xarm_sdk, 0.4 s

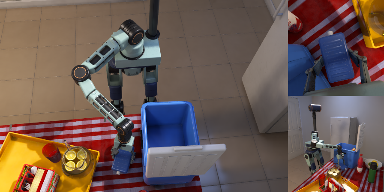R 602 -103 71, 24 -10 -97, -35 -94 1, 91. Camera 1095 -66 1602, -50 7 -86, 10 99 2
arm.set_servo_cartesian([602.3, -103.5, 70.9, 179.4, -14.8, -20.4])
arm.set_gripper_position(563)

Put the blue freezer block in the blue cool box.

arm.set_servo_cartesian([602.1, -102.2, 177.3, 179.3, -14.8, -20.3])
arm.set_gripper_position(503)
